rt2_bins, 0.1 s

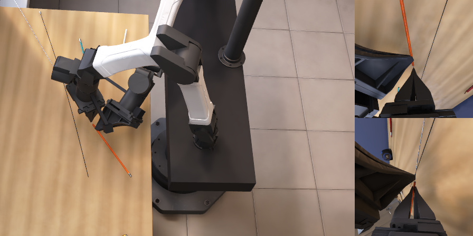R 365 260 46, 51 69 -51, -48 -26 -84, 4. L 389 238 51, 9 -9 -99, 86 51 4, 0. Camera 361 1029 1487, -14 -48 -86, -99 4 13

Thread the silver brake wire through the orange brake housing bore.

0 128 128 128 128 128 128 252 128 128 128 128 129 128 255
